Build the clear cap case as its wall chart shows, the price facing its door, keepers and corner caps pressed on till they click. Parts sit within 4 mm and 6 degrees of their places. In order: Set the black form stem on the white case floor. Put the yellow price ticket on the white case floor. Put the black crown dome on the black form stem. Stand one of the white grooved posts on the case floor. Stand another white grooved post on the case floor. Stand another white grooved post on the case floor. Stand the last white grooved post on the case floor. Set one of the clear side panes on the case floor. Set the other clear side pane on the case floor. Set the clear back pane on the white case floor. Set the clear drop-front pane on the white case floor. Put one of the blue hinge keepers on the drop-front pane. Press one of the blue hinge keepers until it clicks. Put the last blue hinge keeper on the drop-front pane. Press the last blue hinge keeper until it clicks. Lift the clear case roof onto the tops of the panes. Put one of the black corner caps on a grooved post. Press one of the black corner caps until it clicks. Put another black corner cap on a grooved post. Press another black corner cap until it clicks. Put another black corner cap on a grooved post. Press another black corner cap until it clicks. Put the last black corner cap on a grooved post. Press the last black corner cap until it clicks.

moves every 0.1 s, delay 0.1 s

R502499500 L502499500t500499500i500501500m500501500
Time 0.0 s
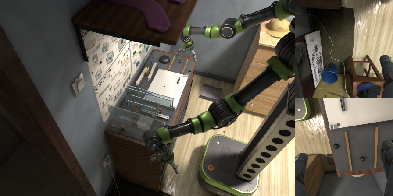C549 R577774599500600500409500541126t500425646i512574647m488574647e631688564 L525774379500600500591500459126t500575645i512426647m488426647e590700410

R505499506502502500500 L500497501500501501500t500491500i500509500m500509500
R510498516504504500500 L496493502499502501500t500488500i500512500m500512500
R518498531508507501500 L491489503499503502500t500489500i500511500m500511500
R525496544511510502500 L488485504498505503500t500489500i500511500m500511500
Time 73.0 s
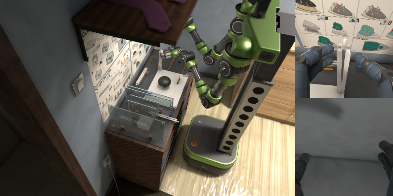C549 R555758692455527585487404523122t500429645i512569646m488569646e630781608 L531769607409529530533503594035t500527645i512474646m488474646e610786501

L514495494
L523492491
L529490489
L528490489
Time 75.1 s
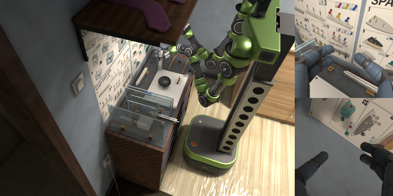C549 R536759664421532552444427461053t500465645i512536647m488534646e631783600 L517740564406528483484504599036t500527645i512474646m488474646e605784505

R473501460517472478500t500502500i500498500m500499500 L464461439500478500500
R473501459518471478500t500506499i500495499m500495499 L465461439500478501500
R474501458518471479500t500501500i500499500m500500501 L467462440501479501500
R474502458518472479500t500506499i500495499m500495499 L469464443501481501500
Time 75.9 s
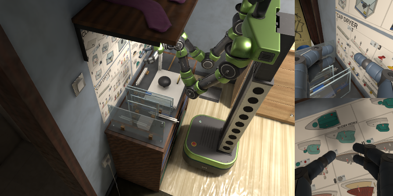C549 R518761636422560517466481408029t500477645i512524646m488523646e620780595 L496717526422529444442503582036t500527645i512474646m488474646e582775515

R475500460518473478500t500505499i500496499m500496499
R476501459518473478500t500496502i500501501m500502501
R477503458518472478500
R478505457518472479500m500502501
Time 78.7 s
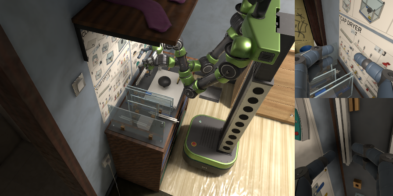C549 R494798580462591515585541466029t500477646i512522647m488522647e613776579 L495715523424528442440503580036t500527645i512474646m488474646e581774515

R491530507
R490530506
R491527505
R492523504
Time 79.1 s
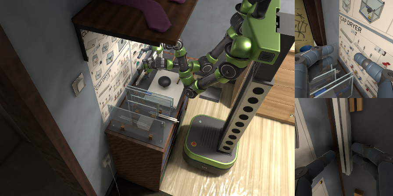C549 R491808582462591516585541466029t500477646i512522647m488522647e612776580 L495715523424528442440503580036t500527645i512474646m488474646e581774515

R495515503
hold
hold
hold
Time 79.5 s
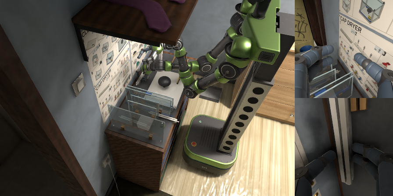C549 R489812583462591516585541466029t500477646i512522647m488522647e611775580 L495715523424528442440503580036t500527645i512474646m488474646e581774515

hold
Rt500506500i500495500m500495500
hold
Ri500495500m500495500
Rt500501500i500498500m500498500
Rt500507497i500494498m500494498
Rt500515494i500489496m500489496
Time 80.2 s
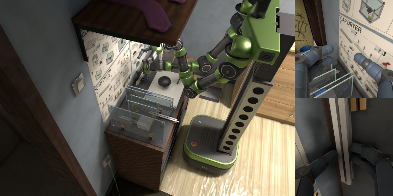C549 R489812583462591516585541466021t500481646i512519647m488519647e611775580 L495715523424528442440503580036t500527645i512474646m488474646e581774515

Rt500520491i500485494m500485494
hold
Ri500485494m500485494
hold
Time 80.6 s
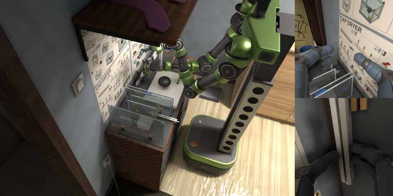C549 R489812583462591516585541466017t500484644i512518646m488518646e611775580 L495715523424528442440503580036t500527645i512474646m488474646e581774515

Rt500515494i500486495m500486495
Rt500508497i500492497m500492497
hold
Rt500511496i500491497m500491497
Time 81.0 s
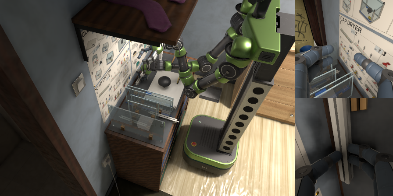C549 R489812583461591516584542466010t500487643i512515645m488515645e611775580 L495715523424528442440503580036t500527645i512474646m488474646e581774515

R501500500
R501493500t500512495i500490497m500490497
R501484499500500501500t500513494i500489496m500489496
R502471496501498504500t500514494i500488496m500488496
R506462490503497508500
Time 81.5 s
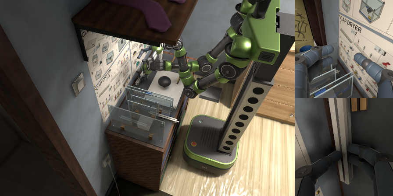C549 R489809582461591516584542466010t500488643i512515645m488515645e611775580 L495715523424529442440503580036t500527645i512474646m488474646e581774515

R510460482506494514500
R514462476507492519500 L502499500
R514469476507492519500
R511476481506493516500
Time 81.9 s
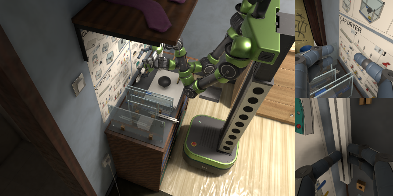C549 R491798578449584517580554473010t500487644i512514646m488514646e617778579 L495715523424528442440503580036t500527645i512474646m488474646e581774515

R507485488
R503493495502498505500
hold
hold
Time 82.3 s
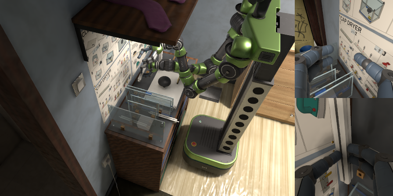C549 R494792573436575518573566481010t500487644i512514646m488514646e624781579 L495715523424528442440503580036t500527645i512474646m488474646e581774515

hold
L502498500
R501495499e499496500 L502495500e500496500
R501489500e499490500 L501489500e500490500
R501481500e499482500 L501482500e500482500
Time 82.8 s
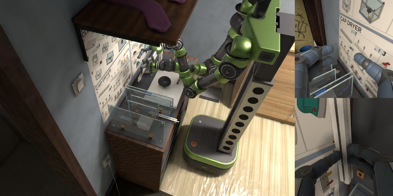C549 R494791573436575518572566481010t500487644i512514646m488514646e624781579 L495715523424528442440503580036t500527645i512474646m488474646e581774515

R502473500e499476500 L501474500e498476501
R502467500e498473500 L502468500e496471503
R501468500e498472500 L502468500e497471503
R501470500e498473500 L502470500e498472501
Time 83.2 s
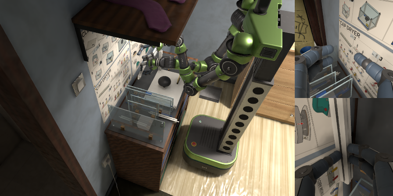C549 R494782573436575518572567481010t500487644i512514646m488514646e624772579 L495706524424528442440503580036t500527645i512474646m488474646e580764516

R501473500e499473500 L501473500e499473500
R501473500e499473500 L501473500e500473500
R501472500e499473500 L501472500e499473500
R501472500e499473500 L501472500e499473500
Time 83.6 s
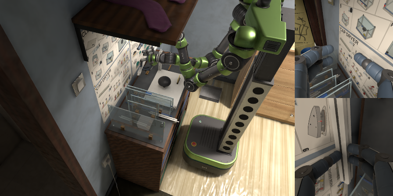C549 R494774573436575518572567481010t500487644i512514646m488514646e624765579 L495698524424529442440503580036t500527645i512474646m488474646e580757516

R501473500e499473500 L502473500e500474500
R501473500e499473500 L502473500e500474500
R501474499e499473500 L502473500e500474500
R502474499e499473500 L501474500e500474499
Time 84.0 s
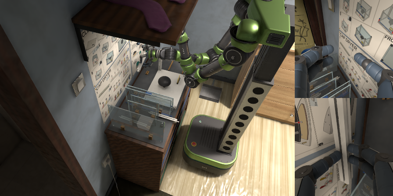C549 R493765573436575518572566481010t500487644i512514646m488514646e624756579 L495688524424528442440503580036t500527645i512474646m488474646e580748516

R502477500e500473500 L501477500e502476497
R502483500e501477501 L501483500e504481496
hold
R501496500
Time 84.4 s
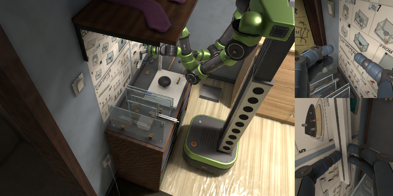C549 R494757573436575518572566481010t500487644i512514646m488514646e624748579 L495681524424528442440503580036t500527645i512474646m488474646e580740516

hold
hold
B499502500
L502499499 B493510500
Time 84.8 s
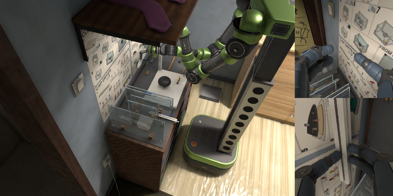C549 R494757573436575518572566481010t500487644i512514646m488514646e624746579 L495680524424528442440503580036t500527645i512474646m488474646e581739515

B483522500
B474533499
B470539499
B470539500
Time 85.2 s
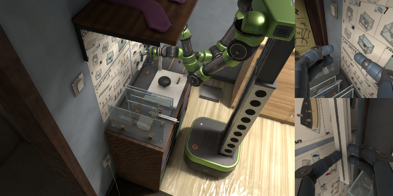C549 R497757562436575518572566481010t500487644i512514646m488514646e629746564 L499680513424528442440504580036t500527645i512474646m488474646e585739500

B476532500
B485519499
hold
hold
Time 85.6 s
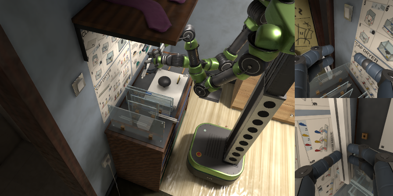C549 R502756545436574519572567482010t500487644i512514646m488514646e632746553 L503680495424529442440503580036t500527645i512474646m488474646e589739489

hold
hold
hold
hold
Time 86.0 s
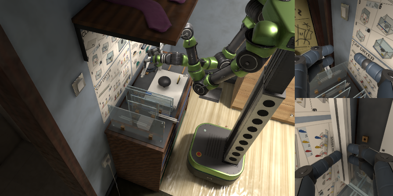C549 R501757550436575518572566480010t500487644i512514646m488514646e632746554 L502680501424528442441504580036t500527645i512474646m488474646e588739490

hold
hold
hold
L501499503
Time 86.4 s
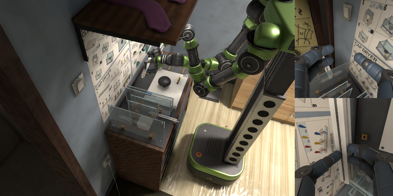C549 R502757547436575518572567481010t500487644i512514646m488514646e632746553 L503680497424529442440503580036t500527645i512474646m488474646e589739489

hold
hold
Rt500515493i500488495m500488495
R505501503503501499500
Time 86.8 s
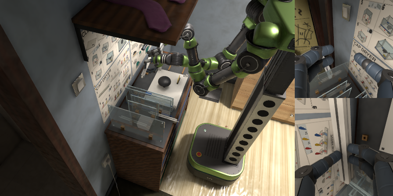C549 R502757548436575518572566481010t500487644i512514646m488514646e632746553 L503680498424528442440503580036t500527645i512474646m488474646e588739490

R512504512509503497500
R523509523518506494500
R534513533527509491500
R543517539533511489500
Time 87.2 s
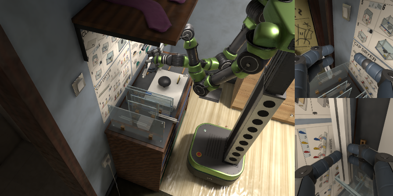C549 R506759552440574530574566486010t500487644i512514646m488514646e636747554 L503680498424529442440503580036t500527645i512474646m488474646e588739490

R548517543536512488500
R551517544537512487500
R553517545537512486500
R556518543537512485500
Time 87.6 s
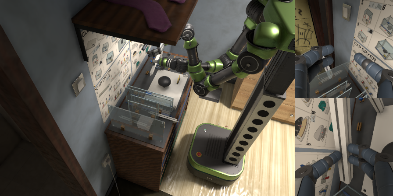C549 R520764566453564561581559500010t500487644i512514646m488514646e642750555 L503680498424528442440503580036t500527645i512474646m488474646e588739490

R561520540537511483500
R565522534536510482500
R569526529534508481500
R572528521532506481500
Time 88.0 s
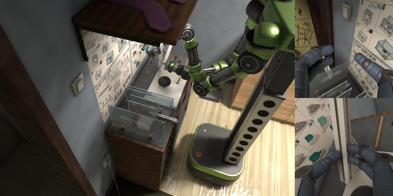C549 R539770581473538588591541511010t500487644i512514646m488514646e654752558 L503680498424528442440503580036t500527645i512474646m488474646e588739490

R574531512529505480500
R572532504524504481500
R565532497519502483500
R551531494514501486500
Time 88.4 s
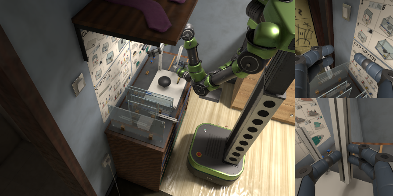C549 R564779586483510598598515515010t500487644i512514646m488514645e668753562 L503680498424528442440503580036t500527645i512474646m488474646e588739490

R533531494508501491500
R517525496504501495500
R506516498
hold
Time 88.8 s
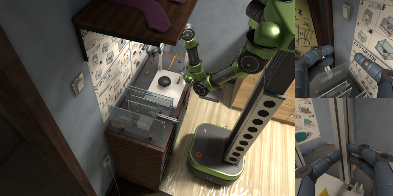C549 R577790585485499599599500515010t500487644i512514646m488514645e673752565 L503680498424528442440503580036t500527645i512474646m488474646e588739490

hold
hold
hold
hold
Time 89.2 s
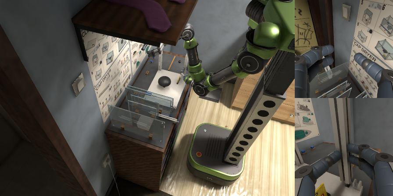C549 R578791585485499599599500515010t500487644i512514646m488514645e673752565 L503680498424528442440503580036t500527645i512474646m488474646e588739490

hold
R501501500
R501503500
R501505500
R501506499
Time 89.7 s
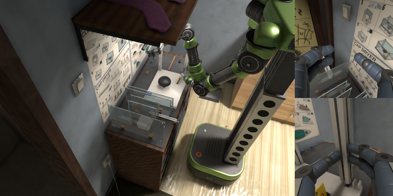C549 R578792585485499599599500515010t500487644i512514646m488514645e673752565 L503680498424528442440503580036t500527645i512474646m488474646e588739490

R501506499
R501506499
R500506499
R500506500
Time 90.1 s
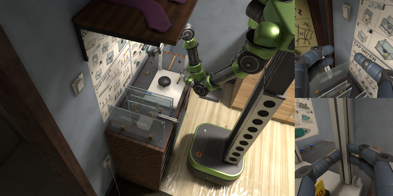C549 R578794585485499599599500515010t500487644i512514646m488514645e672752564 L503680498424528442440503580036t500527645i512474646m488474646e588739490

R501506500
R501505500
R501504499
hold
